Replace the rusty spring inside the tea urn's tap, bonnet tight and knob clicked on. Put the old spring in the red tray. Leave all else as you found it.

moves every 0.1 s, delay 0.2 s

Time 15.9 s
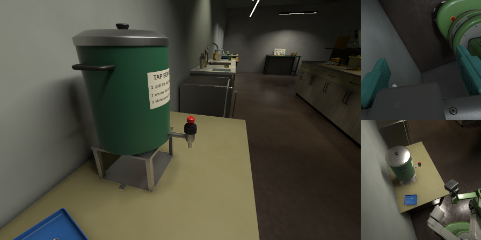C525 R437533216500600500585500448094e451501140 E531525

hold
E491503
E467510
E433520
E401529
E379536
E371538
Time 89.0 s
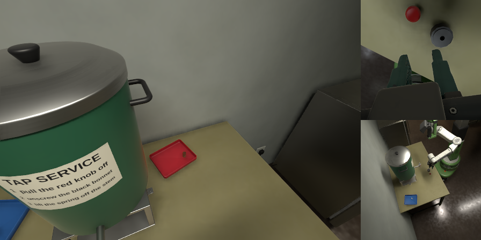C540 R463626225500600500541500591032e489542151 E480540

B498549500
B498550500
B498550500
B498550500
B498549500
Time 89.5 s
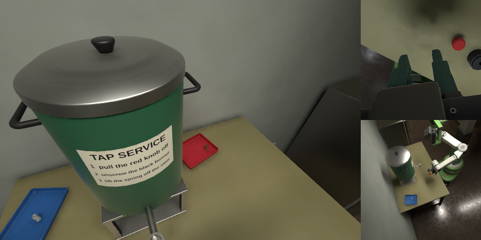C540 R463626225500600500541500591032e489542151 E480540

B498548500
B498547500
B498544500
B498541501
B498539501
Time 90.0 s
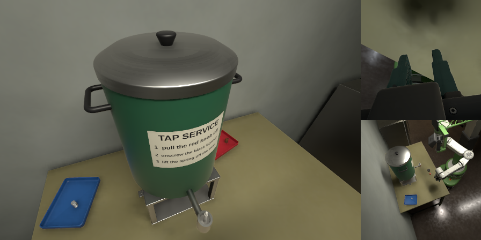C540 R463626225500600500541500591032e490542151 E480540

B499536500
B499532500
B499528500
B499524500
B499519500
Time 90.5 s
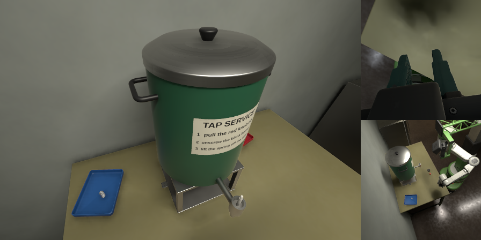C540 R463626225500600500541500591032e491542151 E480540

B499515500
B500510500
B500506500
hold
hold
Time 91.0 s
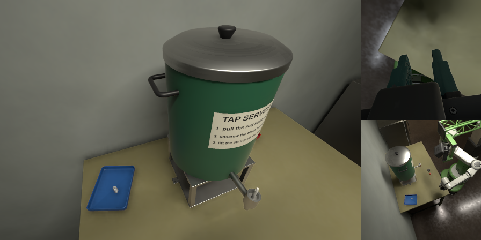C540 R463626225500600500541500591032e492542152 E480540

hold
hold
R497500513
R494500527
R492500539
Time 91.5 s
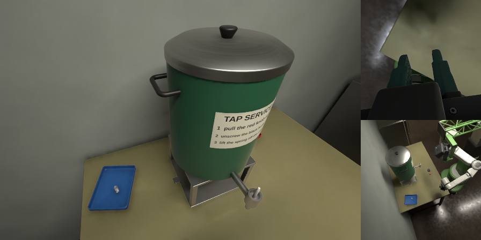C540 R463626226500600500541500591032e490543153 E480540

R490500546
R489500552e468506545
R488500554e470505548
R488500554e474506549
R488501554e478506549
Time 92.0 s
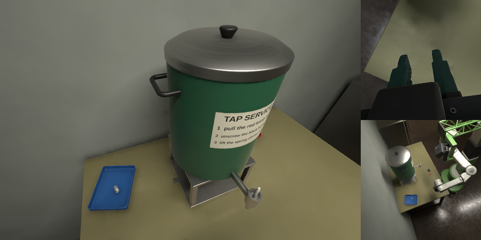C540 R458626250500600500541500591032e475547175 E480540

R488502554e481506551
R488502554e485507551
R489502554e488505553
R489503554e492505552
R488504554e495505554
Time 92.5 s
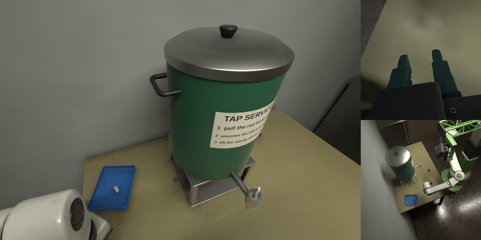C540 R451627279500600500541500591032e465550203 E480540

R488504553e499506554
R488505553e503506554
R488508550e506505555
R489510544e509506549
R491511536e511507541
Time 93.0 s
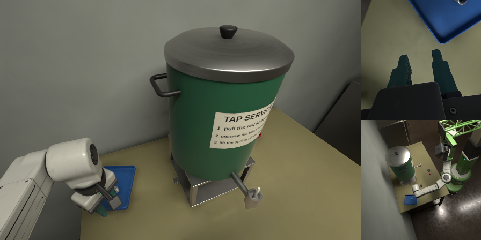C540 R445630309501600500541500591032e465553234 E480540

R494513525e510507531
R496513515
R497508506
hold
hold
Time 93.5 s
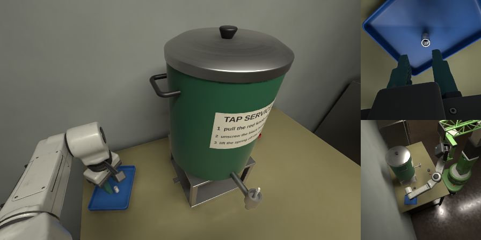C540 R442637324500600500541500591032e470557249 E480540

hold
hold
hold
R499500500
hold
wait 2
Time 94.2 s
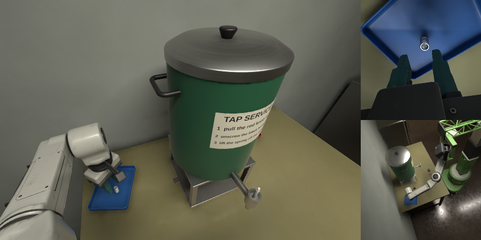C540 R442637324500600500541500591032e470557249 E480540

R499510504
R498521507
R500524506
R500519502
R500511500
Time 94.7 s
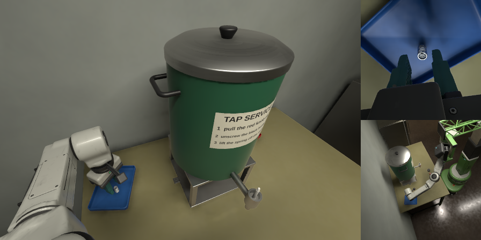C540 R441644326500600500541500591032e473561254 E480540

R500503500
hold
hold
hold
hold
R500500500500500500478
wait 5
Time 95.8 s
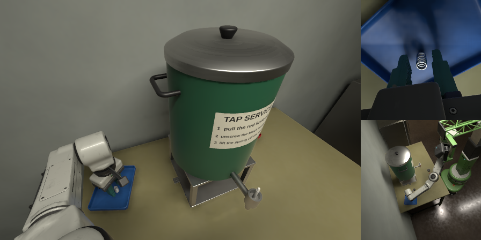C540 R441647326500600500541500591032e474563255 E480540

hold
hold
hold
hold
R500492500
R500481500
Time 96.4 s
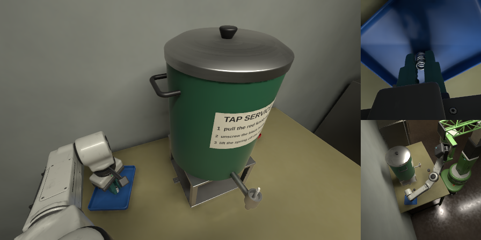C540 R441647326500600500541500591014e474563255 E480540

R502470500
R506463501e489478492
R513463503
R521468505
R526477505
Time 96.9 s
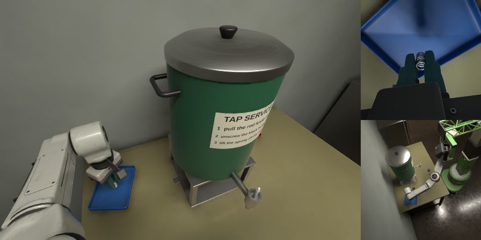C540 R443633327499600500541500591014e470554250 E480540

R525485505
R517491504
R507493502
R494494498
R481495495
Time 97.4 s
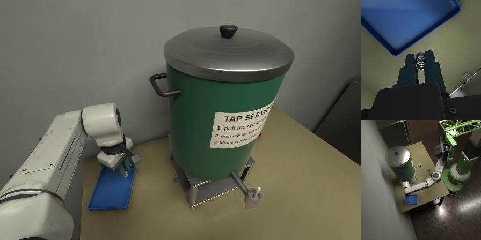C540 R454624329500600500541500591014e468550249 E480540

R474496494
R473497493e499495502
R479498495
R488499498
R496500500
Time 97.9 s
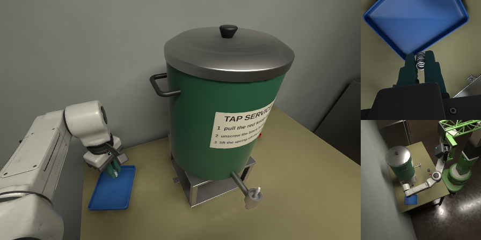C540 R443621326500600500541500591014e468548249 E480540

hold
hold
hold
B498499500
B491496500
R501499499 B480492500
